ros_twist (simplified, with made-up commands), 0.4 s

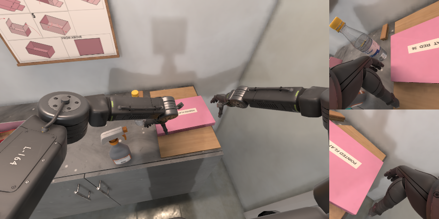R 596 -362 872, 0 5 -100, 100 0 0, 81, tips 13 -10 103, 18 89 104, 3 90 105, -11 90 102, -24 88 86. L 518 -50 883, -16 -13 -98, -76 -62 21, 81, tips 12 11 103, 18 -89 104, 4 -90 105, -11 -90 102, -24 -88 86. Base. Head -9 49. Camera 131 -15 1469, 64 -10 -76, -16 -99 0

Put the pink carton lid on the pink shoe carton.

right_twist: {linear: {x: 0.002, y: -0.001, z: -0.040}, angular: {x: 0.00, y: 0.00, z: 0.00}}
right_gripper: {position: 0.080}
right_thumb: {thumb_x: 0.000, thumb_y: 0.000, thumb_z: 0.000}
right_index: {index_x: 0.000, index_y: 0.000, index_z: 0.000}
right_middle: {middle_x: 0.000, middle_y: 0.000, middle_z: 0.000}
right_ring: {ring_x: 0.000, ring_y: 0.000, ring_z: 0.000}
right_little: {little_x: 0.000, little_y: 0.000, little_z: 0.000}
left_twist: {linear: {x: 0.001, y: -0.002, z: -0.039}, angular: {x: 0.00, y: 0.00, z: 0.00}}
left_gripper: {position: 0.081}
left_thumb: {thumb_x: 0.000, thumb_y: 0.000, thumb_z: 0.000}
left_index: {index_x: 0.000, index_y: 0.000, index_z: 0.000}
left_middle: {middle_x: 0.000, middle_y: 0.000, middle_z: 0.000}
left_ring: {ring_x: 0.000, ring_y: 0.000, ring_z: 0.000}
left_little: {little_x: 0.000, little_y: 0.000, little_z: 0.000}
cmd_vel: {linear: {x: 0.000, y: 0.000}, angular: {z: 0.000}}
head: {pan: 0.00, tilt: 0.00}
